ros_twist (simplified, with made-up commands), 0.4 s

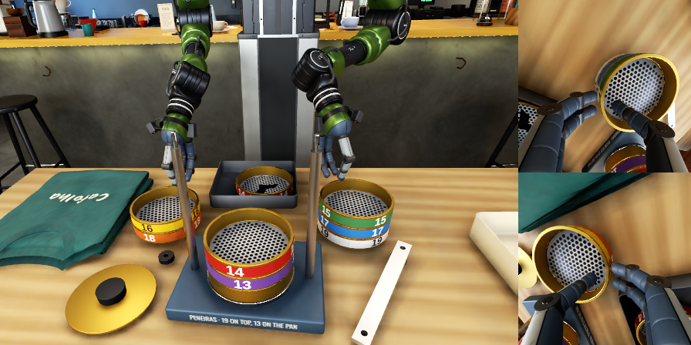R 344 -209 88, 21 -3 -98, -96 18 -22, 21, tips 0 -20 145, 12 18 147, -12 18 147. L 336 161 112, 18 11 -98, 83 52 21, 20, tips 0 19 145, 12 -18 146, -12 -18 147. Base. Camera 1022 82 485, -87 -12 -48, -12 99 -3

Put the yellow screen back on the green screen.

right_twist: {linear: {x: 0.000, y: 0.000, z: 0.000}, angular: {x: 0.00, y: 0.00, z: 0.00}}
right_gripper: {position: 0.021}
right_thumb: {thumb_x: 0.000, thumb_y: 0.000, thumb_z: 0.000}
right_index: {index_x: 0.000, index_y: 0.000, index_z: 0.000}
right_middle: {middle_x: 0.000, middle_y: 0.000, middle_z: 0.000}
left_twist: {linear: {x: 0.002, y: 0.000, z: -0.056}, angular: {x: 0.00, y: 0.00, z: 0.00}}
left_gripper: {position: 0.008}
left_thumb: {thumb_x: 0.000, thumb_y: -0.016, thumb_z: 0.002}
left_index: {index_x: 0.000, index_y: 0.018, index_z: 0.000}
left_middle: {middle_x: 0.000, middle_y: 0.018, middle_z: -0.001}
cmd_vel: {linear: {x: 0.000, y: 0.000}, angular: {z: 0.000}}
